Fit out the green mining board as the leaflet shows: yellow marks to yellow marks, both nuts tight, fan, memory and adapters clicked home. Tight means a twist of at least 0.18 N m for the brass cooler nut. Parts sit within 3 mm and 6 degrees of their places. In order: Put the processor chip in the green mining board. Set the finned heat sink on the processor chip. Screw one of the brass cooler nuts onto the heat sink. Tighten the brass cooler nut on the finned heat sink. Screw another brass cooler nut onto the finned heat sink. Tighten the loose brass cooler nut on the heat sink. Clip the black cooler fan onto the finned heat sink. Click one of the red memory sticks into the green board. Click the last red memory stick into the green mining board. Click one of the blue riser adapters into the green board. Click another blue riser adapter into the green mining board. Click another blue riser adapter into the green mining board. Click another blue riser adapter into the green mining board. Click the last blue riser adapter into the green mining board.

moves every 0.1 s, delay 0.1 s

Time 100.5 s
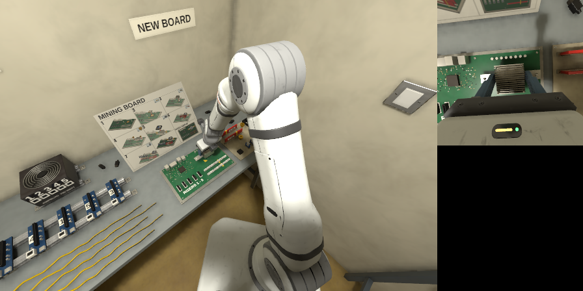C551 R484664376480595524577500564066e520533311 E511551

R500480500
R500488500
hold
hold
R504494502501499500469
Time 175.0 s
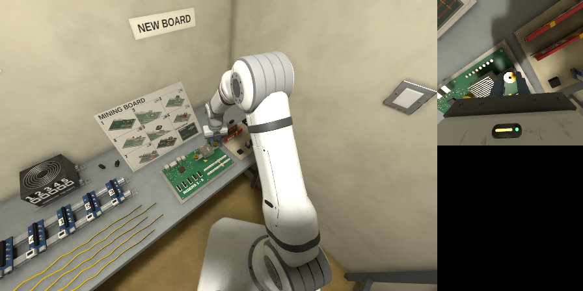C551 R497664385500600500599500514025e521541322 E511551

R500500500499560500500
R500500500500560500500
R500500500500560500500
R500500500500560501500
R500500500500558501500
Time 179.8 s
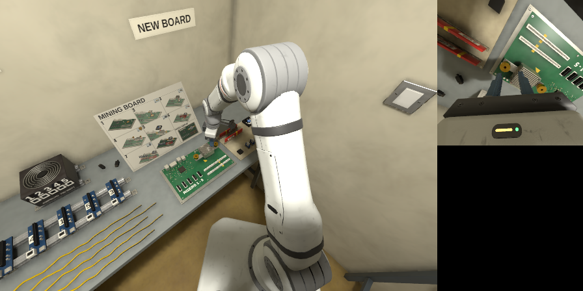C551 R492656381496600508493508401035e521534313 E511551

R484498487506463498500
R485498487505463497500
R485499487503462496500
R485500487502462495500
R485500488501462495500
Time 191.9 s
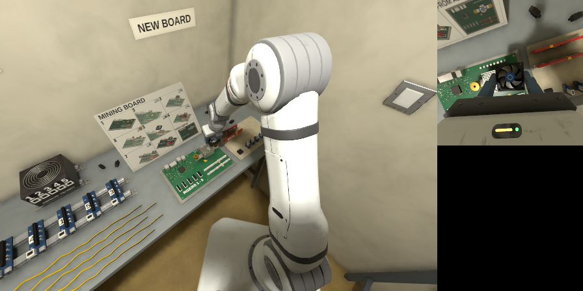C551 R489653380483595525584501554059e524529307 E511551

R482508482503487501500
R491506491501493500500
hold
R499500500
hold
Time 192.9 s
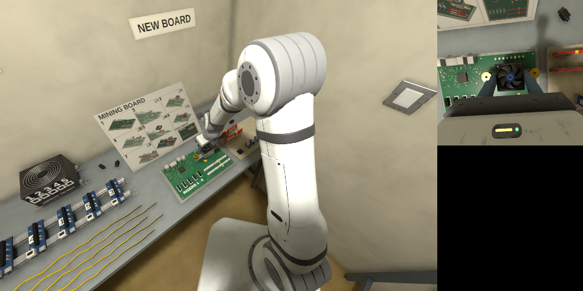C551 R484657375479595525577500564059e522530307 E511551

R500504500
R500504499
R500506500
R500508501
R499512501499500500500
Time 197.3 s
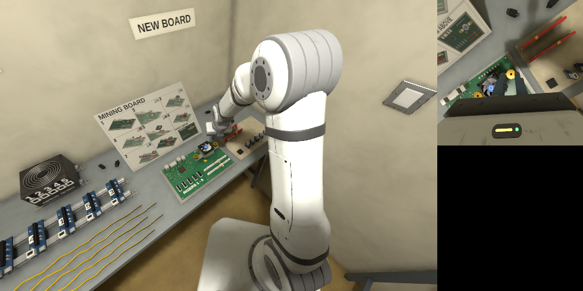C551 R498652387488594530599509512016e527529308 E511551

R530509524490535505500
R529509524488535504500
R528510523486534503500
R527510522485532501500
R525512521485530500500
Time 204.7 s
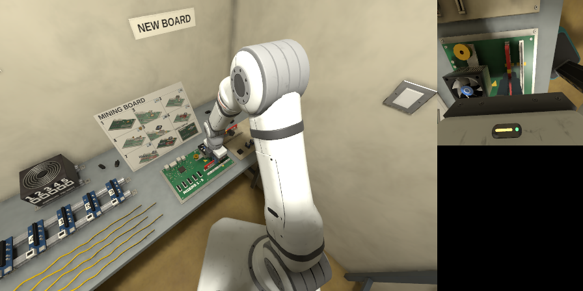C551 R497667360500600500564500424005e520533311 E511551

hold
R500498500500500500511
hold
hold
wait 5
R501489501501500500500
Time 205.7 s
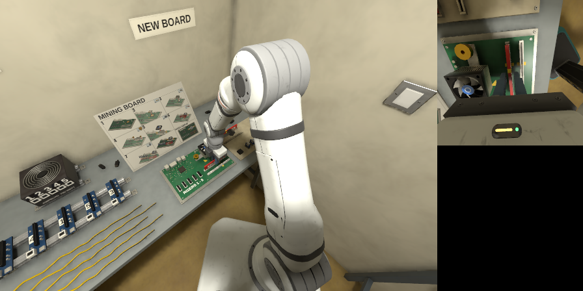C551 R497667360500600500564500424016e520533311 E511551

R502477504503500501500
R505468515509500503500
R510469528514500504500
R515475544518500505500
R518482555518500505500
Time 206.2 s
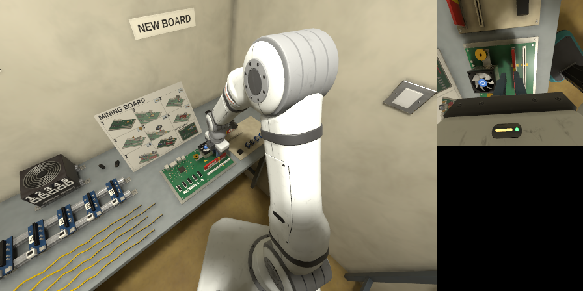C551 R499655368496599514564513424016e527527304 E511551

R520490561513500503500
R521496563505500501500
R521502562495500498500
R520507559488500497500
R517514552483500495500
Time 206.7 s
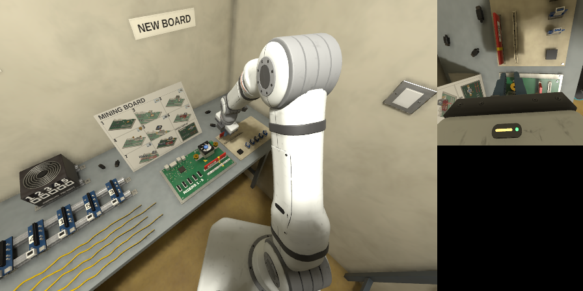C551 R508651396493597525564524427016e530533315 E511551

R514520542482500495500
R509524527487500496500
R505523514493500497500
R502514504
R500505501
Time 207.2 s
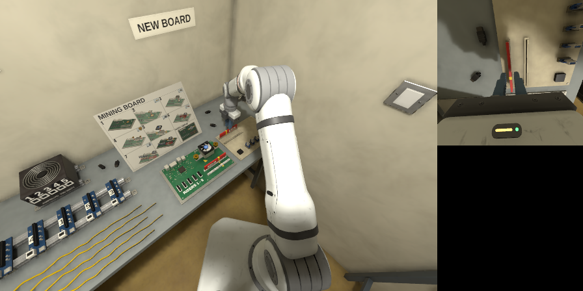C551 R515662415500600500565500424016e530555337 E511551

hold
hold
hold
R500503499
R500506499499500500500
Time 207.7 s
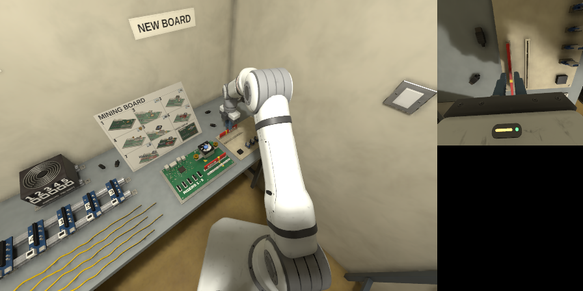C551 R515663415500600500565500424016e530555337 E511551

R500511500
R500513500
R500513500
R500511500
hold
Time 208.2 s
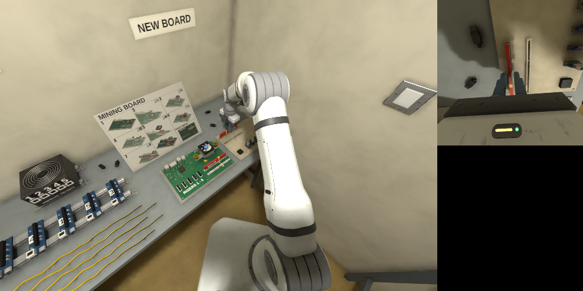C551 R515669415500600499565499424016e529558339 E511551

R500502500
hold
hold
R500500499500500500484
hold
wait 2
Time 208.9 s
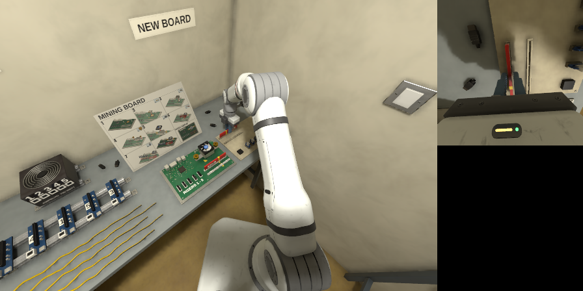C551 R515669414500600499565500424010e529558340 E511551

hold
hold
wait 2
R500493499501498501500
R499486497502495501500
R498482492505488501500
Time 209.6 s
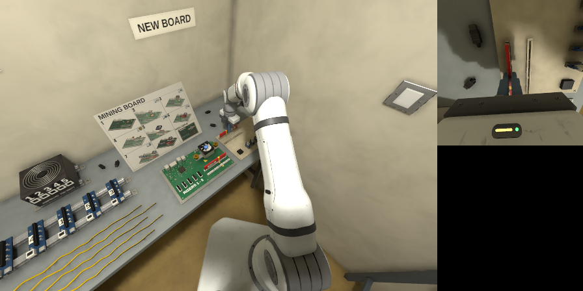C551 R515667414499600501567501426005e530556338 E511551

R497484486508480501500
R496486481510472500500
R495487478511467499500
R494488477511465497500
R494489476510465496500
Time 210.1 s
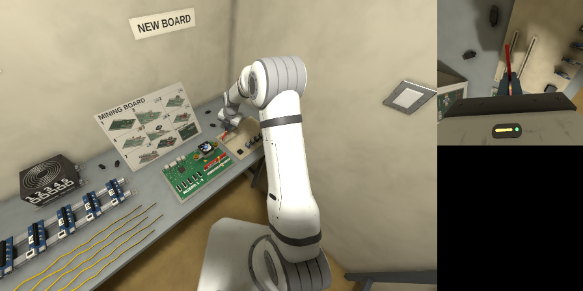C551 R513661406496599515591510461005e530545329 E511551

R495489476509465495500
R495490476509464494500
R495490476508464493500
R494491475507464492500
R494491475506465490500
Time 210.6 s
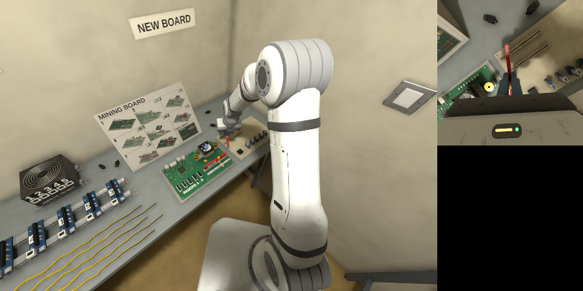C551 R510655394492596527597501523005e531534316 E511551

R494492476505465490500
R494492476504465489500
R494493475502464489500
R494494475501464489500
R495494476500464489500
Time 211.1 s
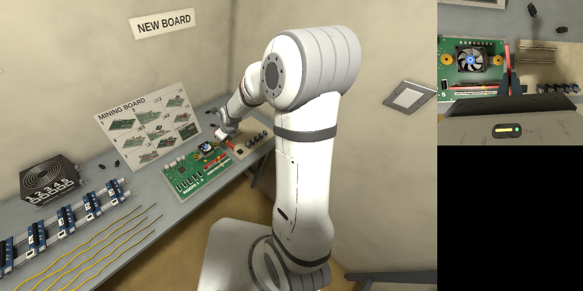C551 R507652381492595529563483575005e530527306 E511551

R495495476499464489500
R494496475497465489500
R494498476496465490500
R494499476495465490500
R495502477494465492500
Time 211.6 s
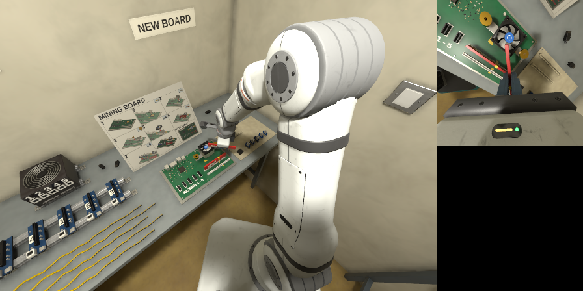C551 R504650367494598519497481598005e529524298 E511551

R495503478493467493500
R495506481492470494500
R496509483492474495500
R496517485492476496500
R497524486493479497500
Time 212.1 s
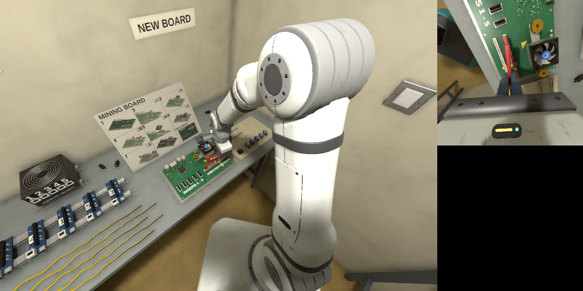C551 R502654358498600504447496585005e527525300 E511551

R497528490495485498500
R499526494497492499500
R500516498
hold
R500500500
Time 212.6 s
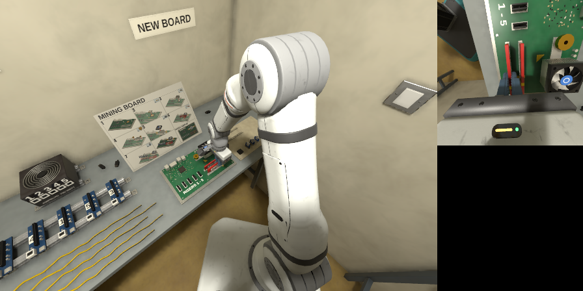C551 R501664355500600499435501576005e523529307 E511551

hold
hold
R501501501501500500500
R502503501
R501505500
R500505500
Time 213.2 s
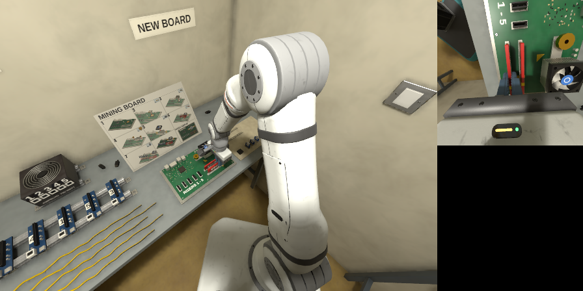C551 R501665355500600500436500576005e523530308 E511551

R499504499
R499502499
R498502499
R498502499
R499504499
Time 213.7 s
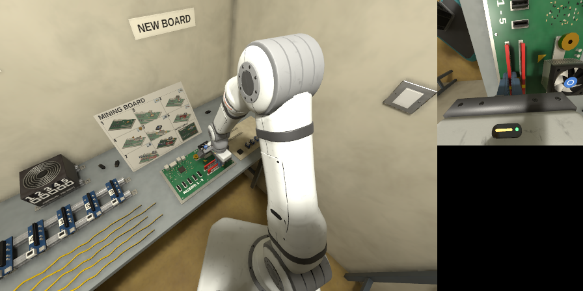C551 R501667355500600500436500577005e522531308 E511551

R499507499
R500510500
R500514500
R500514500
R500513500500500500500
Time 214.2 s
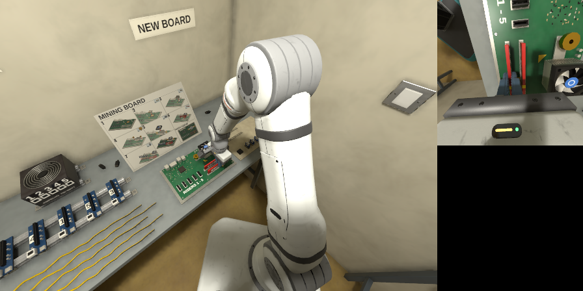C551 R501667356500600500436500577005e522531310 E511551

R500509500
R500505500
R500504500
hold
hold
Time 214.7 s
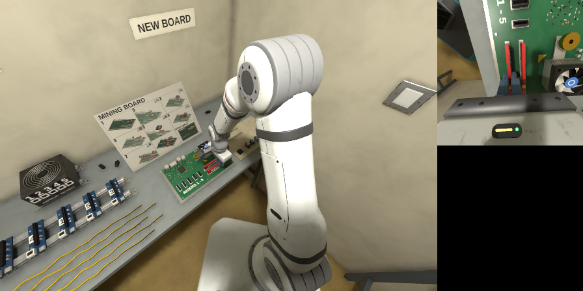C551 R501667355500600500436500577005e522531309 E511551

R500501500
R500499500
R500498500
hold
hold
R500498500500500500511
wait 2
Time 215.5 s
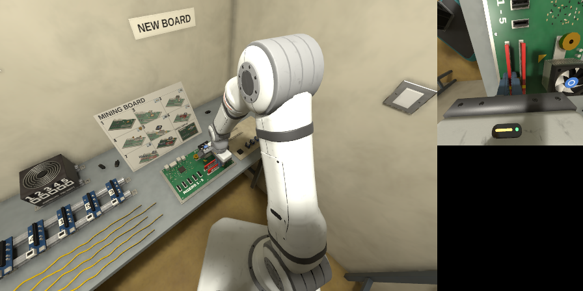C551 R501667355500600500436500577011e522530308 E511551

hold
hold
hold
R502491501501502500500
R504483504503506501500
R511481510508514502500
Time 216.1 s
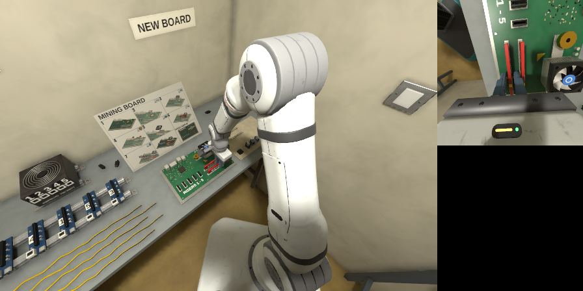C551 R502664355500600501437499578016e523530307 E511551

R519485516512522503500
R525489522514528505500
R529491525513532507500
R531494527511535510500
R531496527509535512500
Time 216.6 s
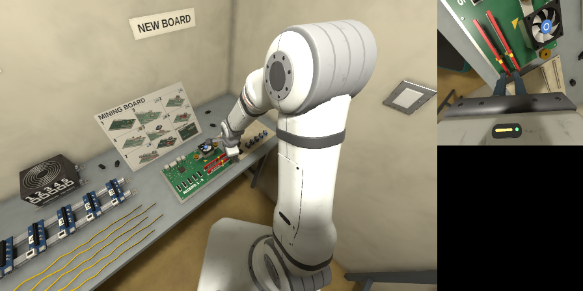C551 R513658365497598522478478595016e530525301 E511551

R531498528506535514500
R532499528503535515500
R532500528499534516500
R532501527495533517500
R530503526492531517500
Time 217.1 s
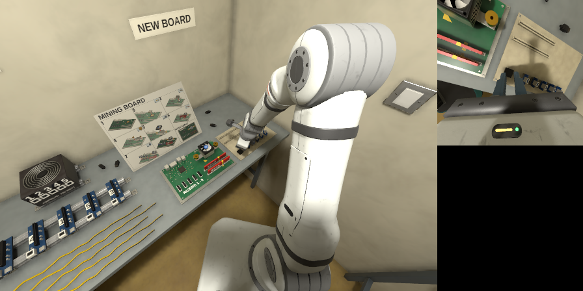C551 R530657381487594531548479585016e542527308 E511551

R527505524490529515500
R520508518491522512500
R513510512493514508500
R507507505496507504500
R502503502
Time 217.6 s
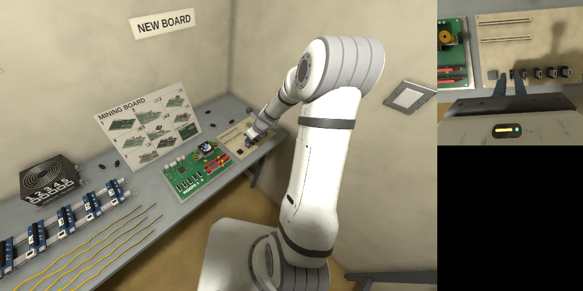C551 R539661389479595523576501565016e548533317 E511551

hold
hold
R500504499501500499500
R499508498
R499512498500500499500
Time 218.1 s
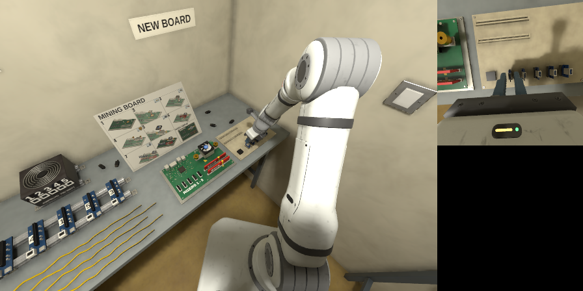C551 R539662389480595524577500564016e548533317 E511551

R500513500
R500512500
R500509500
R500505500
R500502500
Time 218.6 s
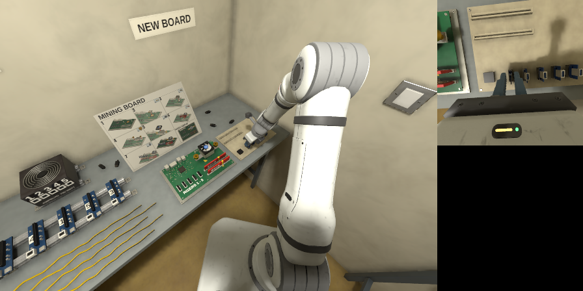C551 R539668389480595524577500564016e548536321 E511551

hold
hold
R500499500500500500484
hold
hold
R500500500
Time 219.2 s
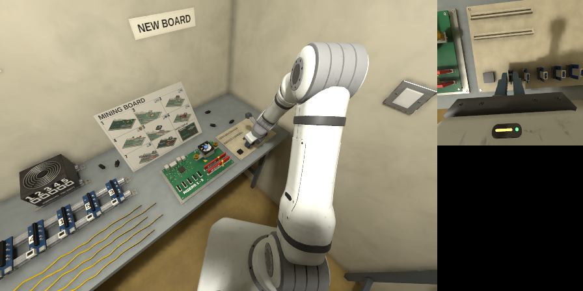C551 R539668389480595524577500564007e548536321 E511551

hold
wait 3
R500491500
R498482498
R489473492501500499500
R478471483502500499500
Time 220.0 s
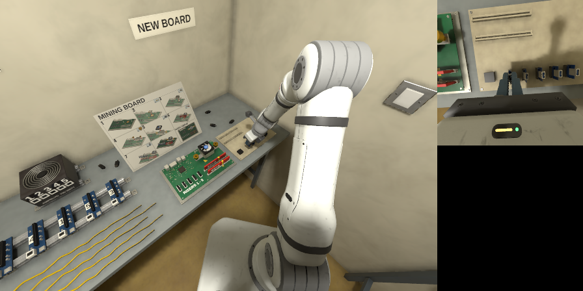C551 R539664389480595524577500564006e548535318 E511551

R464475474503500498500
R454481466503500498500
R447489462503500498500
R446493461502501498500
R446497461500501498500
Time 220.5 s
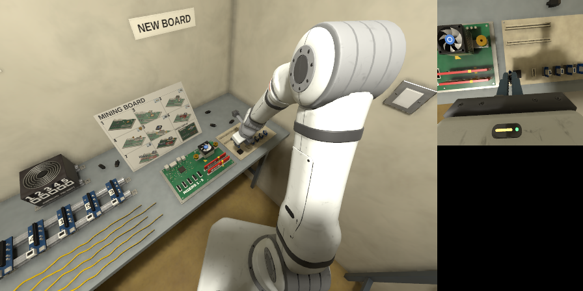C551 R518653373484594529577493564006e536523300 E511551

R446498461499500498500
R445500461498500499500
R445501461497500499500
R445503461496500499500
R445504460495500498500
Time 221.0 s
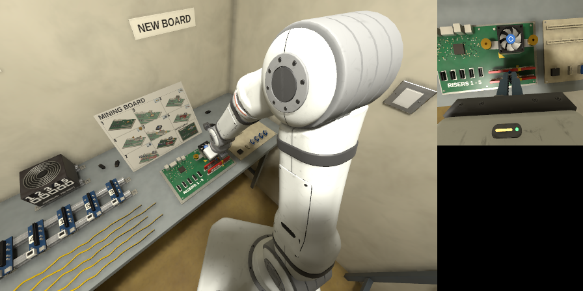C551 R491653353488595527577491564006e524521290 E511551

R446506460494500499500
R446507461493500499500
R448511462491500499500
R451514465491500499500
R463517474493500500500
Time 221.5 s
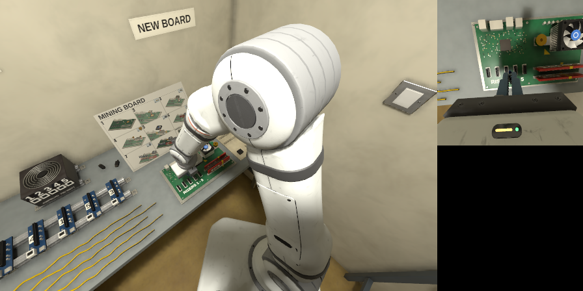C551 R464657333491598517576496565006e509525288 E511551

R478518484495500500500
R491512493
R497505498
hold
hold
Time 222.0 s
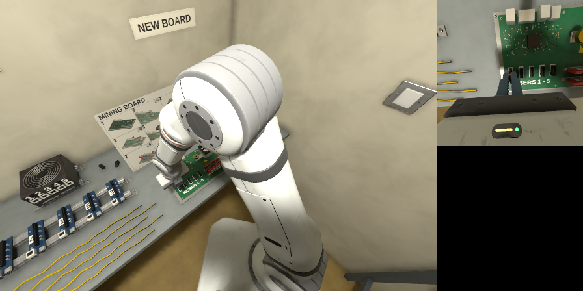C551 R456662327491599511576499565006e503528289 E511551

R500501502
R500502502
R500504501
R501504500
R501504500
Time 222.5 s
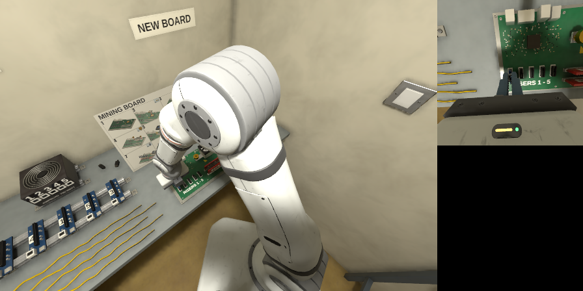C551 R456663328491599511576499565006e503529290 E511551

R500503500
R500502501501501501500
R499502501504501503500
R500503501507500506500
R501503501509500508500
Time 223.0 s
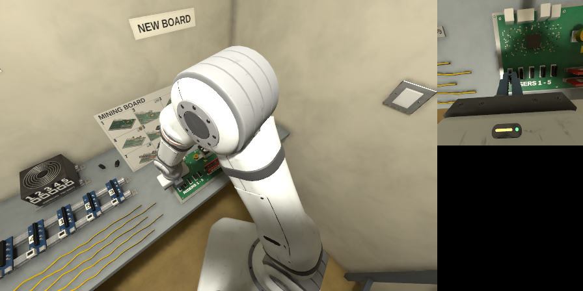C551 R456664328490599513577500564006e503529290 E511551

R501506501508500506500
R500509500505500504500
R499511500
R499512500
R499511500
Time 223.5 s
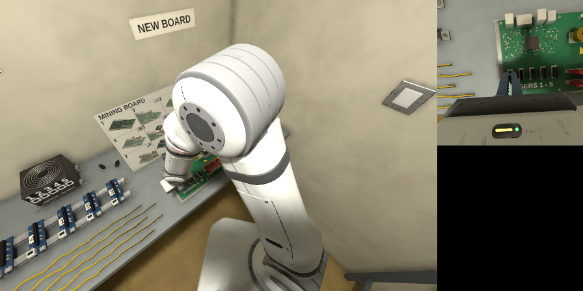C551 R456665328480595524577500564006e503528288 E511551

hold
R500507500
R500504500
hold
R500503500
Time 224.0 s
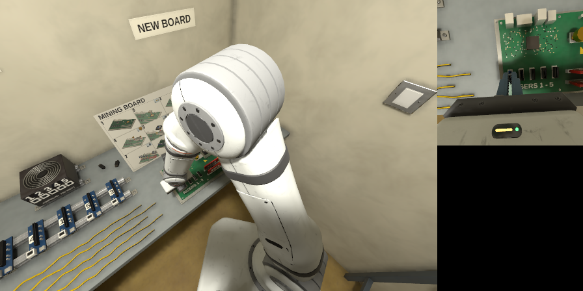C551 R456665328480595524577500564006e504528288 E511551

hold
hold
R500501499
R500500499500500500500
R500499499
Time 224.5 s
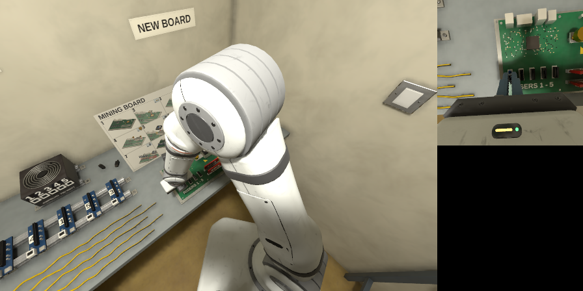C551 R456665327480595524577500564006e504527288 E511551

hold
hold
R500499499500500500511
hold
hold
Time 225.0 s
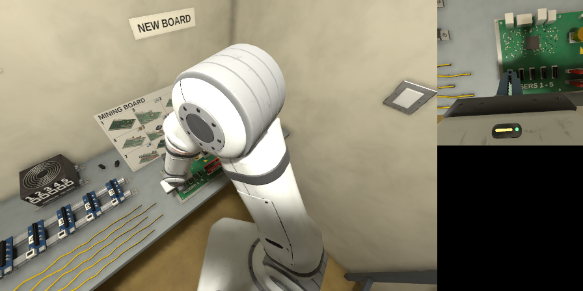C551 R456665327481595524577500564008e504527287 E511551

hold
hold
hold
R502490501
R504480503
R513472509
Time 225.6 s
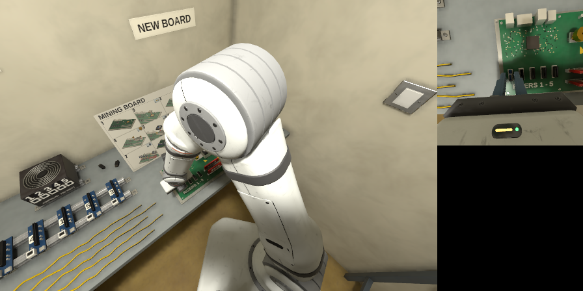C551 R457662328481595524577500564017e507525286 E511551

R523472517
R536477527
R545484533
R549492537
R550496538
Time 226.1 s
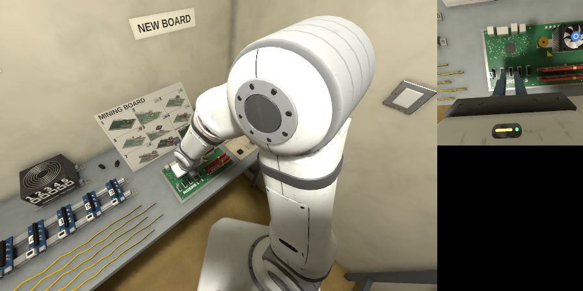C551 R472651339480595524577500564017e522520285 E511551

R551500538
R552502538
R552504537
R551505537
R551506538
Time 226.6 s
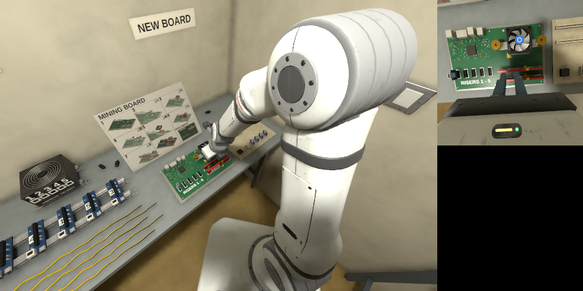C551 R495651356480595523577501564017e530521292 E511551

R551507537
R551507537
R550507537
R550508537
R550509537
